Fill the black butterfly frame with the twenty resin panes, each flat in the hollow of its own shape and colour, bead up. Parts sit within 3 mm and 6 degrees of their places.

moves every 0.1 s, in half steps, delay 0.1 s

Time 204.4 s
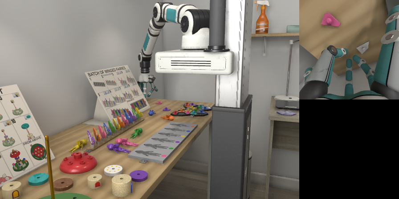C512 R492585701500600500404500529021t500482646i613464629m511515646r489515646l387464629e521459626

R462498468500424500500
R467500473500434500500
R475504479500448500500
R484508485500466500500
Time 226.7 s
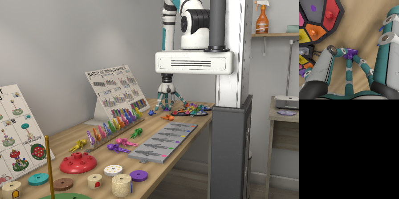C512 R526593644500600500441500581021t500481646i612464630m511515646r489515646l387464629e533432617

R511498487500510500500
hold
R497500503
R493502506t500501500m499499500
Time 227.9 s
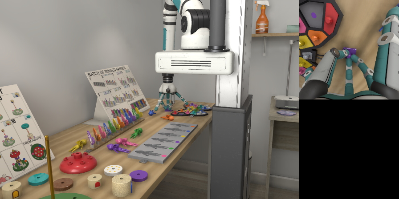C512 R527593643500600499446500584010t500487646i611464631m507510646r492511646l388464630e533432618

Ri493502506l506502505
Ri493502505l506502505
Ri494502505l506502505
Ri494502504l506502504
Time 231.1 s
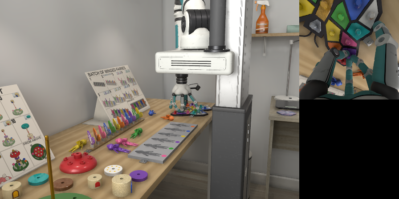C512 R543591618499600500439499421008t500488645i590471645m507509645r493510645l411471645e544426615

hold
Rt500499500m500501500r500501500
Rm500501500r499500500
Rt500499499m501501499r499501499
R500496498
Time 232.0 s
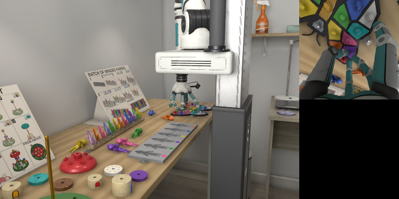C512 R543587618500600500439500421015t500484645i591471644m509512645r491514645l409471644e544422612

R486448567t500493501i514495490m504506501r496505501l488496492
R486438565t500491501m506508501r494507501l490497493
R492450545t500489501i506498495m507509501r493509501l492497493
R496470526t500492500r495507500l494498495
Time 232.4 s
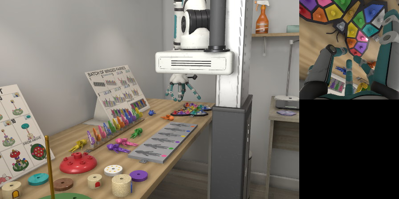C512 R541575632500600500439500421028t500477646i609465632m513518646r487518646l393465635e544414605

R498488511i502499498m503504500
hold
hold
hold
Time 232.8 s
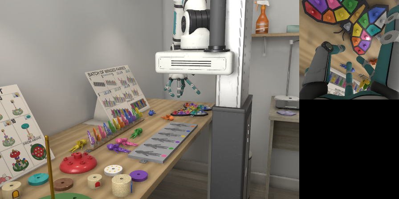C512 R540572635500600500439500421044t500470646i612463630m518524647r482524646l387463629e544413603

hold
hold
hold
R502500500
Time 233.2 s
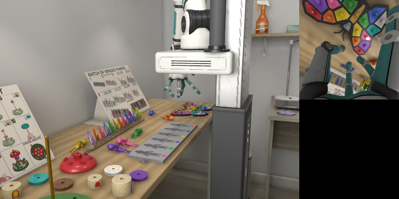C512 R540572635500600500439500421045t500469646i612463629m518525647r482525646l387463629e544413603

hold
hold
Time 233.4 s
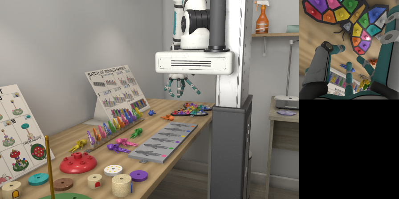C512 R540572635500600500439500421045t500469646i612463629m518525647r482525646l387463629e544413603

hold
hold
hold
hold
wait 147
done
